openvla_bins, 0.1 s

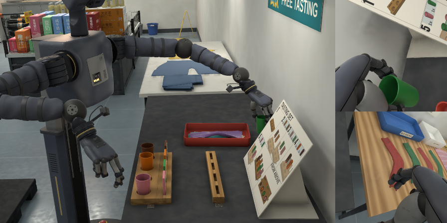R -179 199 1191, 4 94 34, 77 19 -61, 73, tips 15 2 125, 24 91 125, 6 91 125, -9 40 66, -21 39 60. L 418 39 1752, 20 92 34, -62 -15 77, 45, tips 16 -14 124, 24 -74 125, 6 -73 125, -10 -42 56, -22 -42 51. Base. Camera 785, -4 -94 -35

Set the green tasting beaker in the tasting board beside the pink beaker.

128 128 128 128 128 128 197 128 128 128 128 128 128 128 128 128 128 128 128 128 128 128 118 125 126 128 125 126 79 128 128 128 128 128 128 128 128 128 128 128 128 128 128 128 128 128 128
